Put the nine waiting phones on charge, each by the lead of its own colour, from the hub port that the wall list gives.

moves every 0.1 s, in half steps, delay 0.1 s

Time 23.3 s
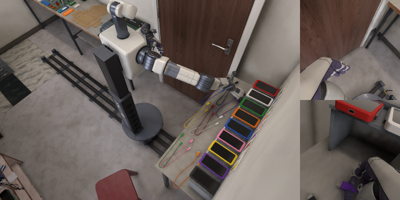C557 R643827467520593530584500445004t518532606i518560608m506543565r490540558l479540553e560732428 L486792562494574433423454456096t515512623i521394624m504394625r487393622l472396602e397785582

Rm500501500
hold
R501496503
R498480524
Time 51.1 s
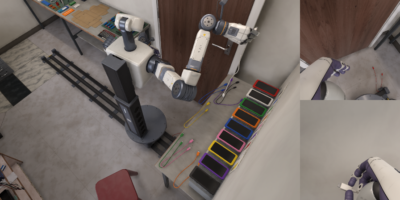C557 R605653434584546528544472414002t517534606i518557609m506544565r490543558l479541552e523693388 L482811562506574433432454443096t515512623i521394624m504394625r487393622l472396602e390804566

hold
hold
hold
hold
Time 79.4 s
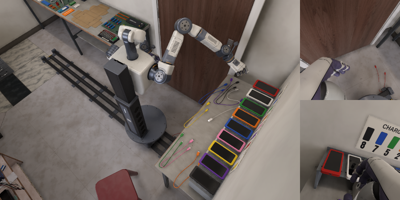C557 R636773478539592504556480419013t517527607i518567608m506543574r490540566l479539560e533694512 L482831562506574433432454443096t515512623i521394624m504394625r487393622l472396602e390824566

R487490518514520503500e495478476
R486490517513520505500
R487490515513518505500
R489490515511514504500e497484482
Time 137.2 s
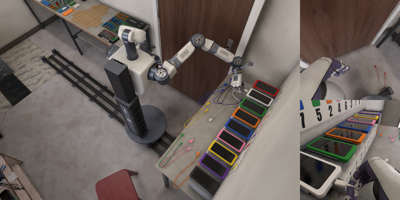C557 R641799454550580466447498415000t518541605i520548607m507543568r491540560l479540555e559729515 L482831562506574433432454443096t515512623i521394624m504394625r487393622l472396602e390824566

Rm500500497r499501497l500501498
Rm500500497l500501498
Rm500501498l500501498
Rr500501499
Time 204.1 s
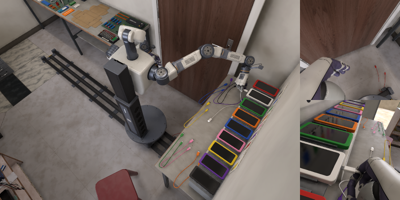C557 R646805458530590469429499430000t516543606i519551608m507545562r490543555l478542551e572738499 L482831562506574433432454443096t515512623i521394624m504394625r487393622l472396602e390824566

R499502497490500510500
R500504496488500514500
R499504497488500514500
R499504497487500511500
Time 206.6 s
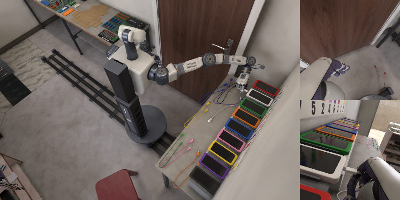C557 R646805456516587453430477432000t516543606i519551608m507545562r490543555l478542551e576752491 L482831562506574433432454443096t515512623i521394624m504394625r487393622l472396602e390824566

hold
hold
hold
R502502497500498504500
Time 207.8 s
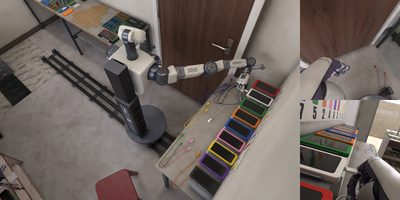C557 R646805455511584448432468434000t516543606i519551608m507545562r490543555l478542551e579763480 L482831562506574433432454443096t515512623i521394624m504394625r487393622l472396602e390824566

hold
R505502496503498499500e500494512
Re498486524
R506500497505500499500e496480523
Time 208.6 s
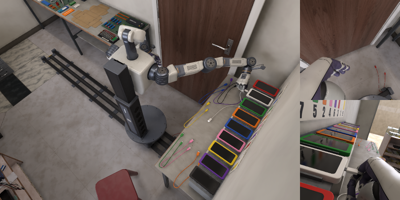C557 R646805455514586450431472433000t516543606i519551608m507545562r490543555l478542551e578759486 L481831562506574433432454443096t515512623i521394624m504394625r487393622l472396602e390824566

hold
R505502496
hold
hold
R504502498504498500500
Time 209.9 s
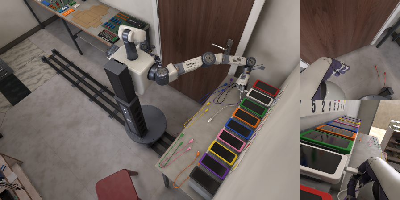C557 R646806456518588456430480432000t516543606i519551608m507545562r490543555l478542551e576752493 L482831562506574433432454443096t515512623i521394624m504394625r487393622l472396602e390824566

R500504500507500495500
R501502498508500493500
R499502497508500493500t507524479i507474475
Rt507526476i507472472
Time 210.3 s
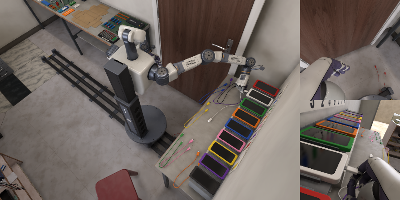C557 R646807456522589460429487431000t516543606i519551608m507545562r490543555l478542551e574749496 L482831562506574433432454443096t515512623i521394624m504394625r487393622l472396602e390824566

hold
hold
hold
R500500500
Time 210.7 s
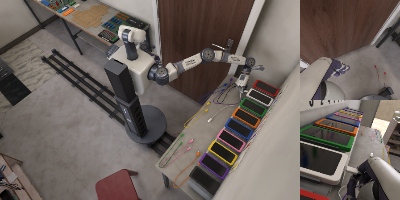C557 R646807455523589462429489431000t516543606i519551608m507545562r490543555l478542551e574747497 L482831562506574433432454443096t515512623i521394624m504394625r487393622l472396602e390824566

hold
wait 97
R503498502503500499500
R506496506505500496500
R506496506506500494500
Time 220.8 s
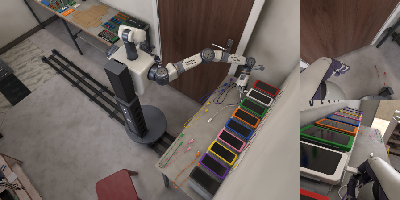C557 R647806456524590462429490431000t516543606i519551608m507545562r490543555l478542551e574747496 L482831562506574433432454443096t515512623i521394624m504394625r487393622l472396602e390824566

R506494506505498496500
R506494506505498496500
R504496505506500497500
R502498501506500497500
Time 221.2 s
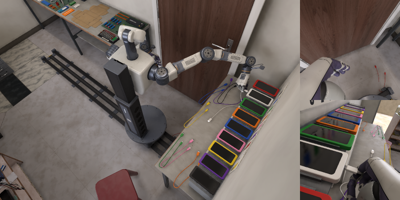C557 R648805457527590466429495430000t516543606i519551608m507545562r490543555l478542551e573745497 L482831562506574433432454443096t515512623i521394624m504394625r487393622l472396602e390824566

R500500500505500496500
R499500502505500496500
R497502501
R496502500t506524480i506474476
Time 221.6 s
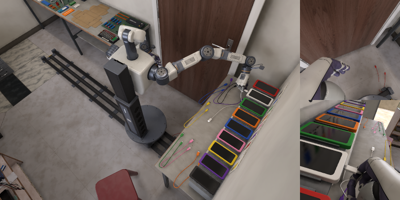C557 R648805458530590469428500430000t516543606i519551608m507545562r490543555l478542551e573742498 L482831562506574433432454443096t515512623i521394624m504394625r487393622l472396602e390824566

Rt506521484i506477481m500501498r499501499l500501499
Rt505517488i505480485
Rt505519486i505479483m500501500r500500499
Rt506522482i506477479m500500501r500499500
Rt507525479i507476476l501499501
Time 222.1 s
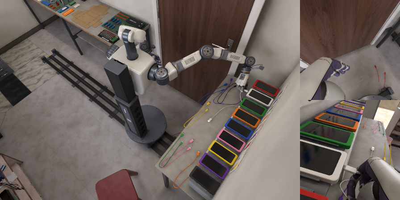C557 R647805458530590469429500430000t516542606i519550608m507546561r490544555l478543550e572741499 L482831562506574433432454443096t515512623i521394624m504394625r487393622l472396602e390824566

Rt507527477i507474473m500499501r500500501
Rt507528475i507473472
hold
hold
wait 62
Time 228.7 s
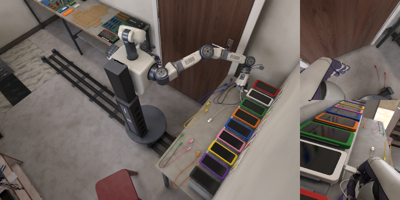C557 R647805458530590469429500430000t516543606i519550608m507545562r490543556l478542551e572741499 L482831562506574433432454443096t515512623i521394624m504394625r487393622l472396602e390824566

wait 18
R501500498
R502498497
R502500497
hold
R501502498
R501504498
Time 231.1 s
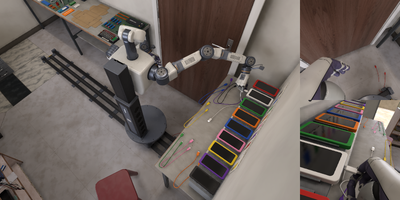C557 R647805457530590469428500430000t516543606i519550608m507545562r490543556l478542551e572742499 L482831562506574433432454443096t515512623i521394624m504394625r487393622l472396602e390824566

R501506498
R501506498
R499506497
R498506499
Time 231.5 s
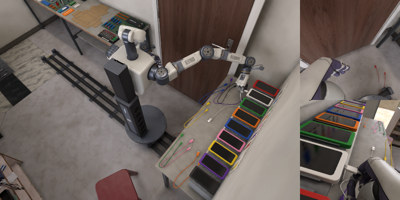C557 R648806457530590469428500430000t516543606i519550608m507545562r490543556l478542551e573742498 L482831562506574433432454443096t515512623i521394624m504394625r487393622l472396602e390824566

hold
R498502499
hold
hold
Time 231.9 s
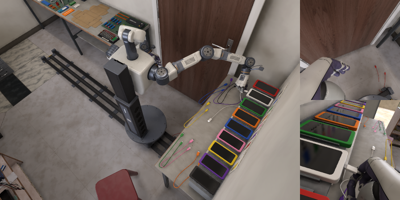C557 R647807457530590469429500430000t516543606i519550608m507545562r490543556l478542551e572742499 L482831562506574433432454443096t515512623i521394624m504394625r487393622l472396602e390824566

hold
hold
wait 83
R500502500
R498504499
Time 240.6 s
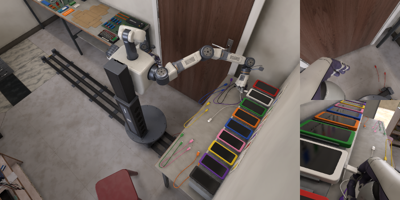C557 R647807457530590469429500430000t516543606i519550608m507545562r490543556l478542551e572742499 L482831562506574433432454443096t515512623i521394624m504394625r487393622l472396602e390824566

R498504499
R498504499
R498502499
hold
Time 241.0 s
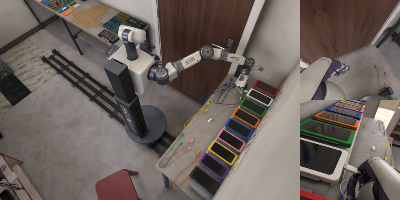C557 R647808457530590469429500430000t516543606i519550608m507545562r490543556l478542551e572742499 L482831562506574433432454443096t515512623i521394624m504394625r487393622l472396602e390824566

hold
hold
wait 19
R499500497t507526477i507474474
R498500496t506522482i506478479m500500502r500499501l500500501
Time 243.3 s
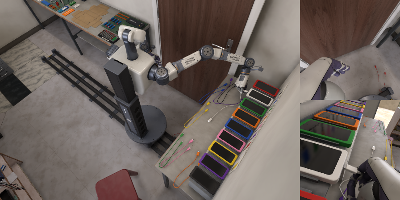C557 R647808457530590469429500430000t516543606i519550608m507545562r490543556l478542551e572742499 L482831562506574433432454443096t515512623i521394624m504394625r487393622l472396602e390824566

R496500495t504508493i502493492m500499506r500499502l501499503
R494498494t502492500i499510498m499499509r500496506l501498507
R492496493499498497500t502487502i498515500m499499509r500498506l500498504
R490494494496496495500l500499502
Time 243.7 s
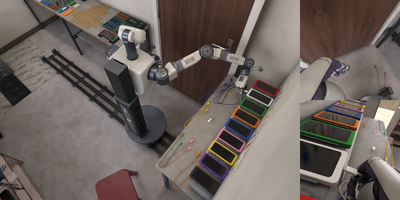C557 R646808456530590469429500430000t516542604i519552607m507544568r490542559l479540554e572742500 L482831562506574433432454443096t515512623i521394624m504394625r487393622l472396602e390824566

R489492496492496493500t500492501r500500502l500500502
R489488496490494490500t500498499m500500501r500500502
R487486495489492487500m500500501r500500502
R486486497487492486500r500500502l500500502
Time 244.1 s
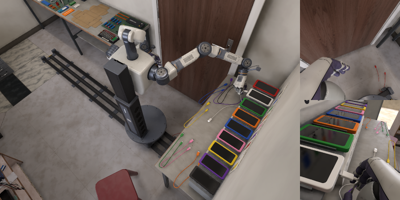C557 R644806454535587466431500428010t517529607i517565608m506543573r490540563l478539558e568739505 L482831562506574433432454443096t515512623i521394624m504394625r487393622l472396602e390824566

R488484497487492486500r500500502
R489486498486492488500l501500501
R493488500488494489500e478498527
R495488501492494491500
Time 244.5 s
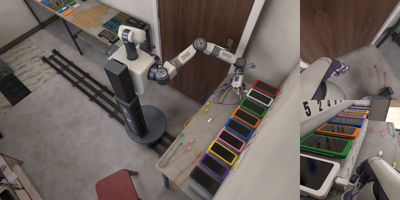C557 R642803453546580462436500423009t517530606i517565608m506543574r490540566l478539559e562738514 L482831562506574433432454443096t515512623i521394624m504394625r487393622l472396602e390824566

R496490502494496494500
R497492501496498495500
hold
hold
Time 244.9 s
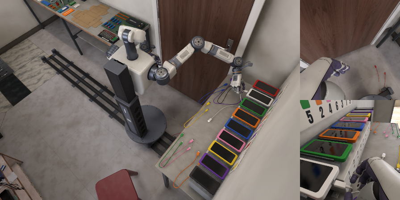C557 R641800454551576459438500422009t517530606i517565608m506543574r490540566l479540559e559737517 L482831562506574433432454443096t515512623i521394624m504394625r487393622l472396602e390824566

hold
Rt500505500i501495500
R501500498
Ri501495500
Ri500495500
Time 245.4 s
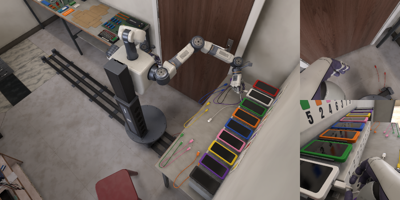C557 R641800454552575459438500422004t517533606i518562608m506543574r490540566l479540559e559737517 L482831562506574433432454443096t515512623i521394624m504394625r487393622l472396602e390824566

Ri500495500
Rt500497500i500495500
Rt500496500i501495499
Rt500498500
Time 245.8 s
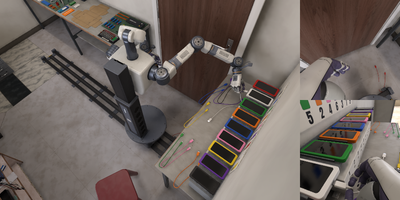C557 R641800453552575459438500422000t517534606i518556608m506543574r490540566l479540559e559737517 L482831562506574433432454443096t515512623i521394624m504394625r487393622l472396602e390824566

Rt501508497i502493496m500500499r500500499l500500499
Rt500504500i500497500m500501500r500500501l500499500
Ri499501501r500500501
Rt501510495i501490494m500500499r500500499l500500499
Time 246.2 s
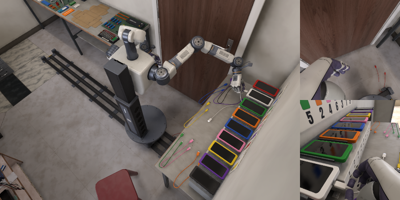C557 R641800453552575459438500422000t518536606i520552607m506543574r490540566l479539559e559737517 L482831562506574433432454443096t515512623i521394624m504394625r487393622l472396602e390824566

Rt503523485i505479483m500500497r500500497l501500497
Rt505529477i507474475
Ri506474476m500500497r500500497l501501497
R502498501t504527479i506475477m500500497r500500497
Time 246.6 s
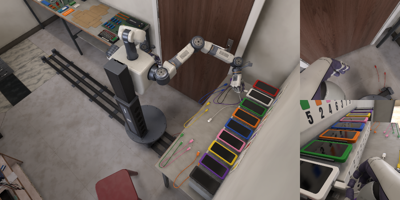C557 R641800453551575459438500422000t518538605i520551606m506544571r490540564l479539557e559737517 L482831562506574433432454443096t515512623i521394624m504394625r487393622l472396602e390824566

Rt504526480i506475478m500500497r500500497l500500498
Rt504523484i506477482m500500497r500500497l500500498
Rt503522485i505478483m500500497l500500498
Rt504524482i506476480m500500497r500501497l500501498
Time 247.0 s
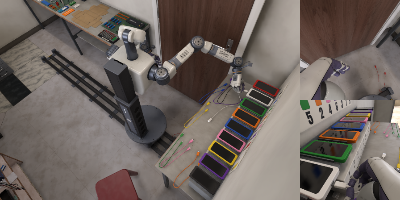C557 R641800454551575459438500422000t518539604i520551606m506544568r490540560l479540554e559737517 L482831562506574433432454443096t515512623i521394624m504394625r487393622l472396602e390824566

Rt505527479i507474477m500500497l500501498
Rm500500497
Rm500501498r499501498l500501499
Rl500501499
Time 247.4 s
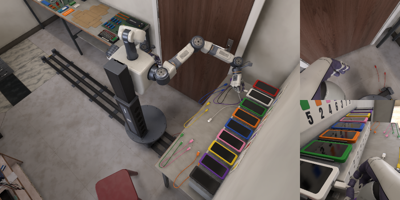C557 R641800454552575459438500422000t518539605i519551606m506544564r490541558l479541552e559737517 L482831562506574433432454443096t515512623i521394624m504394625r487393622l472396602e390824566

Rr500501499
Rr500502499
hold
hold
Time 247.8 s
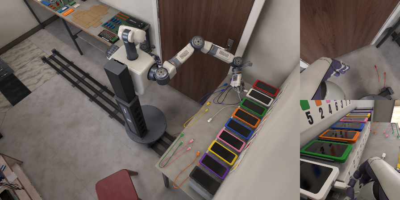C557 R641800454552575459438500422000t518539605i519551606m506545563r490543556l478542551e559737517 L482831562506574433432454443096t515512623i521394624m504394625r487393622l472396602e390824566

R503500499503502506500
R504496500507506511500
R504496500511508513500
R506496501511508513500
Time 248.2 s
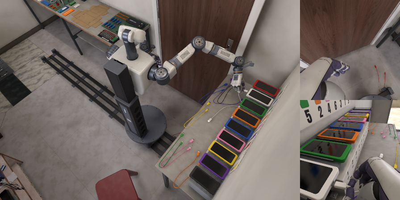C557 R641800454547579460436499423000t518539605i519551606m506545563r490543556l478542551e560736515 L482831562506574433432454443096t515512623i521394624m504394625r487393622l472396602e390824566

R506496501512508511500
R507494500512508511500
hold
R506500497
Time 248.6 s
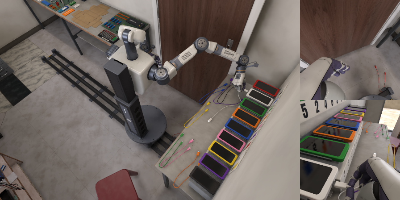C557 R641799454538586464431500427000t518539604i519551606m506545563r490543556l478542551e565733509 L481831562506574433432454443096t515512623i521394624m504394625r487393622l472396602e390824566

R507502495501500503500
hold
hold
hold
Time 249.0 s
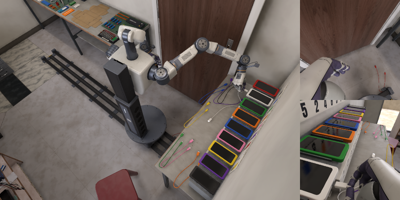C557 R641799454537586464431499428000t518539604i519551606m506545563r490543556l478542551e565734508 L481831562506574433432454443096t515512623i521394624m504394625r487393622l472396602e390824566

R507504495496498502500
R506504497492498507500
R506504497489500512500
R507504495489500512500
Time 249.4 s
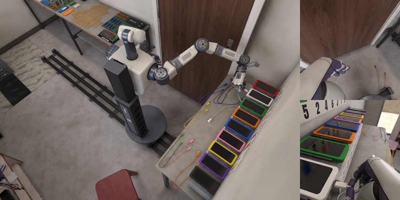C557 R641799454534585461431495427000t518539604i519551606m506545563r490543556l478542551e565735509 L481831562506574433432454443096t515512623i521394624m504394625r487393622l472396602e390824566

R508502493492500507500
R508502493
R509502492
R509504492
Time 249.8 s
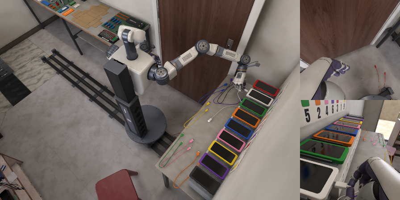C557 R641799454531585457431488428000t518539604i519551606m506545563r490543556l478542551e566739508 L481831562506574433432454443096t515512623i521394624m504394625r487393622l472396602e390824566

R511504493
hold
hold
hold
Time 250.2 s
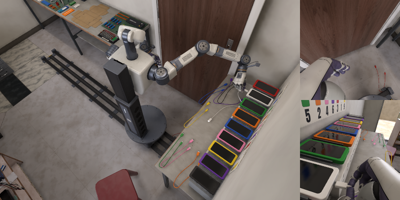C557 R641799454531585457431489428000t518540604i519552606m506545563r490543556l478542551e567739508 L481831562506574433432454443096t515512623i521394624m504394625r487393622l472396602e390824566

R509504492501498503500
R512506491498498503500
R512506491498500503500
R513506489498500503500
R513506489
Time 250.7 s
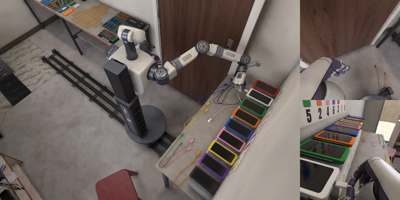C557 R641799454530585456432487428000t518540604i519552606m506545563r490543556l478542551e567740507 L481831562506574433432454443096t515512623i521394624m504394625r487393622l472396602e390824566

R513506489
Rt504525481
hold
hold
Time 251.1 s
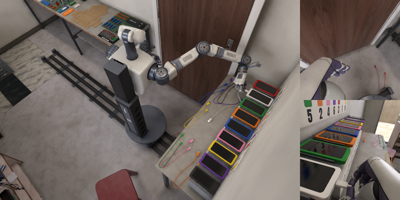C557 R642799453529585456432486428000t518540604i519552606m506545563r490543556l478542551e568740506 L481831562506574433432454443096t515512623i521394624m504394625r487393622l472396602e390824566

R509502492
hold
R512502491
hold
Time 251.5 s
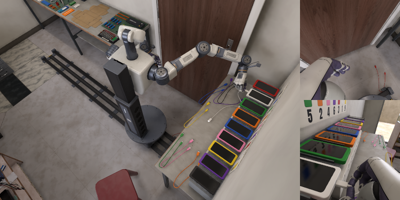C557 R642799453529585456432486428000t518540604i519552606m506545563r490543556l478542551e568740506 L481831562506574433432454443096t515512623i521394624m504394625r487393622l472396602e390824566

hold
Ri506474479
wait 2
R506502497t505522484i506477483m500500501r500500501l500500501
R502502501t503510494i502490493m500498503r500500503l501498502
Rt501494502i499508501m500500506r500498507l500499504
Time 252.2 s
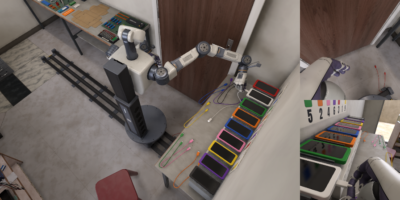C557 R642799453529585456432486428000t517541604i520551605m506545563r490543556l478542551e568741506 L481831562506574433432454443096t515512623i521394624m504394625r487393622l472396602e390824566

R501500498t501487502i498515502m500499506r500497508l500498505
Rt500486503i497516502m500500505r500498506
Rt500490502i498510502m500500502r500499503l500500502
R498496503t500497501i500502501m500500505r500500502l501500502
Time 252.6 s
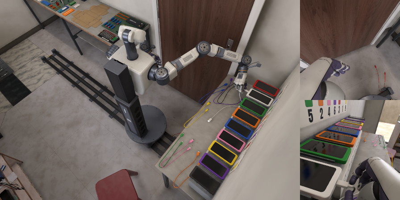C557 R643799453529585456432486428008t518530606i518564607m506543570r490540564l478539556e568740507 L482831562506574433432454443096t515512623i521394624m504394625r487393622l472396602e390824566

R495492509t500501500m500500504
R491488511i500498500
R489486512l500500502
R493490508
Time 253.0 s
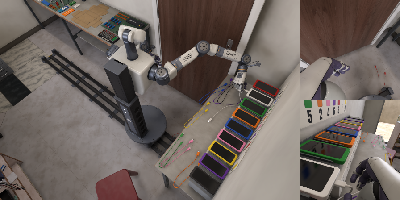C557 R642798455529585456432486428012t517528607i518566608m506543574r490540566l479539558e567739508 L482831562506574433432454443096t515512623i521394624m504394625r487393622l472396602e390824566

hold
R500500500
hold
hold
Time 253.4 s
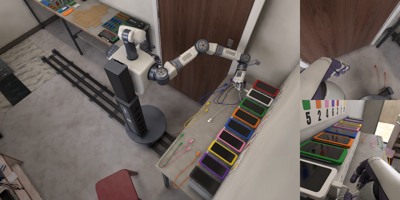C557 R641797456529585456432486428011t517529607i517566608m506543574r490540566l478539560e566738509 L482831562506574433432454443096t515512623i521394624m504394625r487393622l472396602e390824566

R500494500 L500496500
R500486500e501484498 L500486500e500486500
R500476500e501474498 L500474500e498472499
R500466500e501464498 L500466500e498462499
